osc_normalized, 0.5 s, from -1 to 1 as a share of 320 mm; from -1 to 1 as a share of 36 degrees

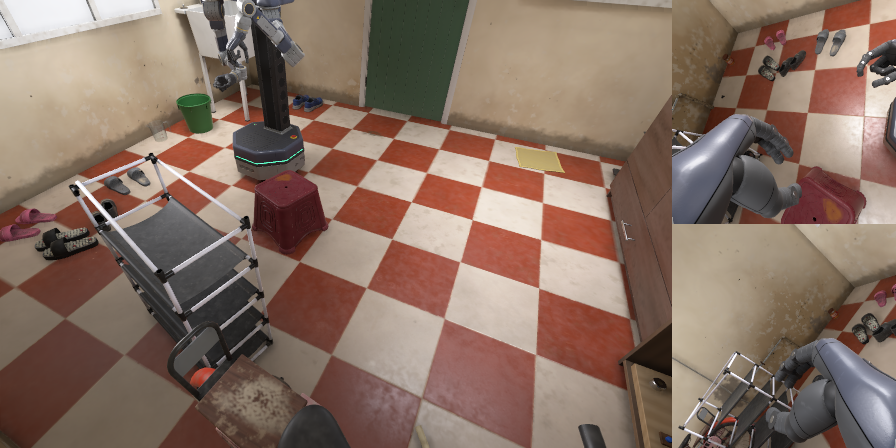R 362 75 726, 65 76 -2, 76 -65 -1, 32, tips 15 23 124, 23 70 126, 6 70 125, -10 40 66, -21 39 60. L 428 315 897, -21 14 -97, -70 67 25, 32, tips 15 -24 124, 24 -70 126, 6 -70 126, -10 -40 66, -21 -39 59. Base. Camera 1636 1586 1392, -64 -39 -67, -53 85 1

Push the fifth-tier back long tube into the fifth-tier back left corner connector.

[0.000, 0.000, 0.000, 0.000, 0.000, 0.000, 0.33, 0.000, 0.000, 0.000, 0.000, 0.000, 0.000, 0.000, 0.000, 0.000, 0.000, 0.000, 0.000, 0.000, 0.000, 0.000, 0.001, 0.000, 0.000, 0.000, 0.000, 0.000, 0.34, 0.000, 0.000, 0.000, 0.000, 0.000, 0.000, 0.000, 0.000, 0.000, 0.000, 0.000, 0.000, 0.000, 0.000, 0.000, 0.265, -0.053, 0.093]
